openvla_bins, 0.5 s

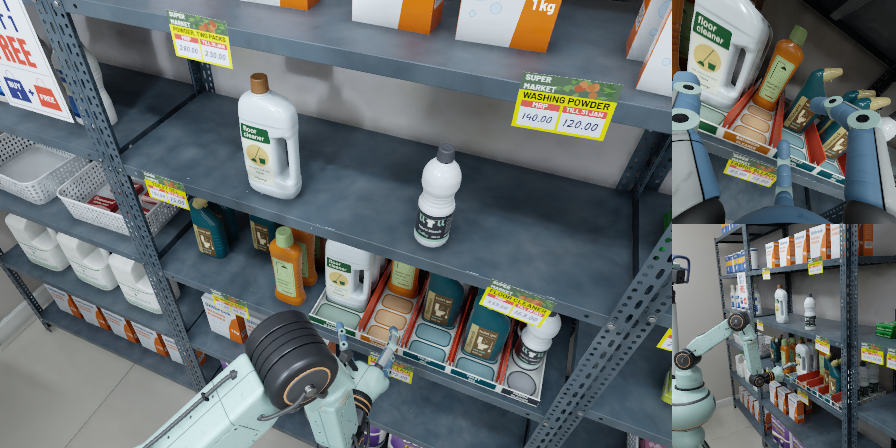R 102 256 1081, 37 -64 68, 93 27 -26, 105, tips 0 -99 138, 36 21 147, -36 20 147. Base. Camera 1071, 0 -72 -69

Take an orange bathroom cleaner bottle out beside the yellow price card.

128 128 128 128 128 128 221 128 154 135 148 139 128 107 140 128 128 128 128
